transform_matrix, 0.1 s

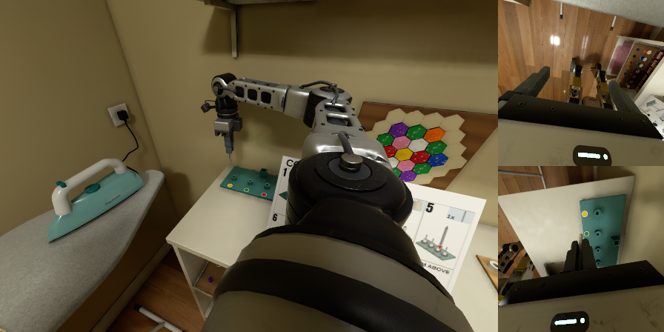R 372 -571 207, 0 -1 -100, 15 -99 0, 7. L 340 151 308, 0 0 -100, 0 -100 0, 110. Base. Head -66 35. Camera 78 -80 538, 33 -74 -58, -91 -41 0
right matrix: 0.988 0.152 -0.003 0.372 0.152 -0.988 -0.005 -0.571 -0.004 0.005 -1.000 0.207; gripper: 0.007
left matrix: 1.000 0.000 -0.002 0.340 0.000 -1.000 -0.001 0.151 -0.002 0.001 -1.000 0.308; gripper: 0.110
base: 0.000 0.000 0.000
head: -1.148 0.619

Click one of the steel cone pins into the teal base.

right matrix: 0.988 0.152 0.001 0.370 0.152 -0.988 -0.005 -0.572 0.000 0.005 -1.000 0.207; gripper: 0.000
left matrix: 1.000 0.000 -0.001 0.339 0.000 -1.000 0.001 0.150 -0.001 -0.001 -1.000 0.309
base: 0.006 0.000 0.018
head: -1.146 0.619
